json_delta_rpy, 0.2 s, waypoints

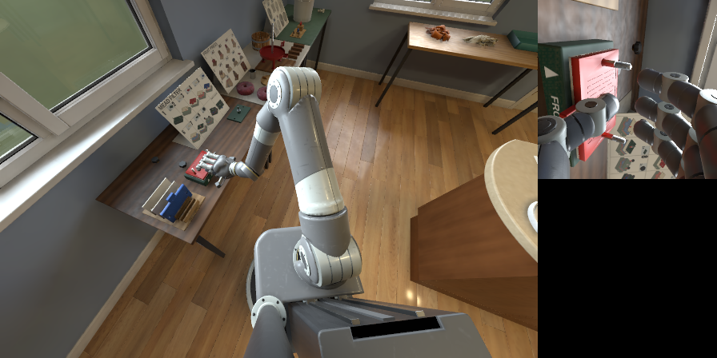R 539 411 874, 40 84 -38, 16 34 93, 16, tips 0 -21 176, 30 18 178, 0 18 178, -30 19 178. Base. Camera 7 150 1604, 51 -5 -86, -9 -100 0

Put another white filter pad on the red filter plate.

{"arm": {"position": {"x": -17.6, "y": 47.5, "z": 15.7}, "rotation": {"roll": -6.3, "pitch": 3.1, "yaw": -0.7}, "thumb": {"thumb_x": 0.0, "thumb_y": -0.1, "thumb_z": -0.1}, "index": {"index_x": 0.0, "index_y": 0.1, "index_z": 0.0}, "middle": {"middle_x": 0.0, "middle_y": -0.7, "middle_z": -0.2}, "ring": {"ring_x": 0.0, "ring_y": 0.1, "ring_z": 0.0}}, "base": {"forward": -0.2, "left": 0.0, "turn_left": 0.0}}
